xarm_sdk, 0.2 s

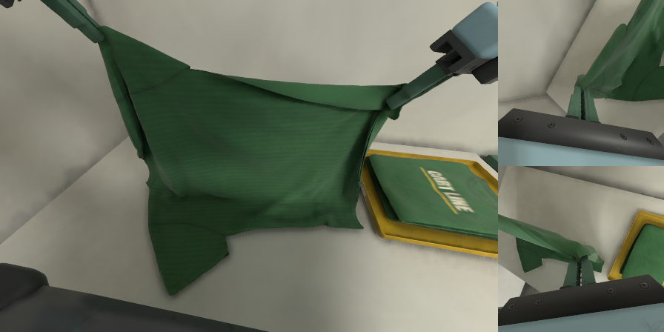R 534 -204 329, 30 36 -89, 55 -82 -15, 4. L 531 331 416, 52 -14 -84, -84 -29 -47, 3. Base. Head 9 46. Camera 212 12 457, 69 11 -72, 15 -99 0
right.set_servo_cartesian([533.9, -204.4, 329.4, -170.6, -26.1, 29.7])
right.set_gripper_position(32)
left.set_servo_cartesian([531.0, 331.3, 415.9, -151.1, -15.4, -78.9])
left.set_gripper_position(26)
base.move(0.0, 0.0, 0.0)
head.move(8.7, 45.7)

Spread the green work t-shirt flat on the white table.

right.set_servo_cartesian([533.8, -204.5, 329.5, -170.7, -26.1, 29.7])
right.set_gripper_position(37)
left.set_servo_cartesian([530.7, 331.3, 416.0, -151.1, -15.4, -79.0])
left.set_gripper_position(34)
